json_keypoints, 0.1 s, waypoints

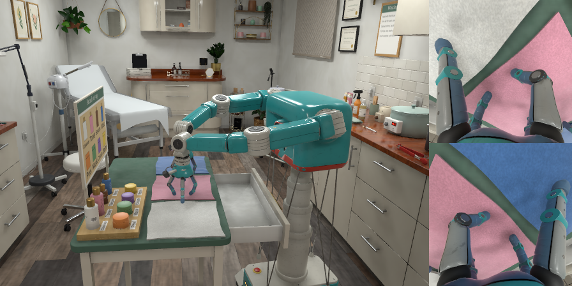R 573 -43 842, -1 0 -100, -99 15 1, 50, tips 0 -32 123, 94 0 110, 0 32 123, -90 0 114. L 610 165 845, 0 -1 -100, 99 -15 0, 50, tips 0 32 123, 92 0 112, 0 -31 123, -92 0 112. Base. Camera 783 1386 1426, -23 -93 -29, -97 23 2
{"right": {"points": [573.2, -43.0, 962.0, 607.4, -48.2, 841.8, 537.8, -37.5, 842.2], "thumb": [0.0, -32.1, 123.3], "index": [94.4, 0.0, 110.2], "middle": [0.0, 31.7, 123.4], "ring": [-89.7, 0.0, 114.0]}, "left": {"points": [609.8, 165.9, 964.6, 644.0, 159.3, 844.7, 575.3, 169.7, 844.6], "thumb": [0.0, 31.6, 122.9], "index": [91.9, 0.0, 112.3], "middle": [0.0, -31.4, 122.9], "ring": [-92.1, 0.0, 112.1]}, "base": [0.0, 0.0, 0.000]}

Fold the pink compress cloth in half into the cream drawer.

{"right": {"points": [573.8, -43.3, 957.0, 607.9, -48.5, 836.8, 538.4, -37.7, 837.2], "thumb": [0.0, -32.6, 123.6], "index": [97.2, 0.0, 106.9], "middle": [0.0, 31.6, 123.5], "ring": [-93.5, 0.0, 110.6]}, "left": {"points": [609.5, 165.3, 959.3, 643.9, 158.6, 839.4, 575.6, 169.0, 839.2], "thumb": [0.0, 31.9, 122.9], "index": [95.9, 0.0, 108.3], "middle": [0.0, -31.7, 123.0], "ring": [-96.1, 0.0, 108.1]}, "base": [-0.5, 0.0, 0.001]}
